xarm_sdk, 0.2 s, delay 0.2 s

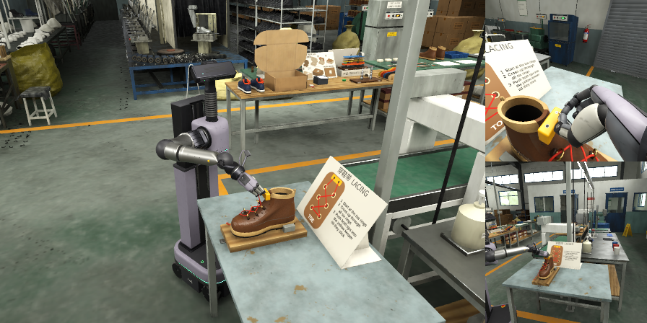R 622 -249 214, 31 61 -73, 90 -44 1, 0, tips 15 33 91, 16 44 92, 6 36 57, -8 35 50. Base. Camera 1419 -1215 968, -62 65 -44, 73 68 -1
arm.set_servo_cartesian([622.4, -248.6, 214.3, 179.2, -43.1, 64.5])
arm.set_gripper_position(0)
arm.move_thumb(15.4, 32.6, 90.8)
arm.move_index(16.3, 43.7, 91.6)
arm.move_middle(5.6, 36.5, 56.5)
arm.move_ring(-8.1, 34.6, 50.1)
base.move(0.0, 0.0, 0.0)

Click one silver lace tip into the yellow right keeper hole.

arm.set_servo_cartesian([628.9, -225.9, 219.0, 179.7, -15.9, 61.2])
arm.move_thumb(15.8, 36.0, 88.8)
arm.move_index(16.4, 41.1, 89.5)
arm.move_middle(5.6, 36.5, 56.4)
arm.move_ring(-8.2, 34.6, 49.9)
